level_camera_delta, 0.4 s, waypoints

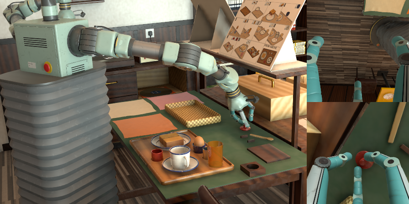R 372 664 1748, 38 91 17, -83 42 -37, 30, tips 0 -23 147, 20 12 147, -20 12 147. L -470 313 2230, 0 100 0, 79 0 -62, 142, tips 0 82 147, 71 -41 147, -71 -41 147. Base. Camera 702, -2 30 95, 100 6 0

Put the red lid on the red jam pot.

R501510500500500500501i500500500m500500500 L500500500 B500500500
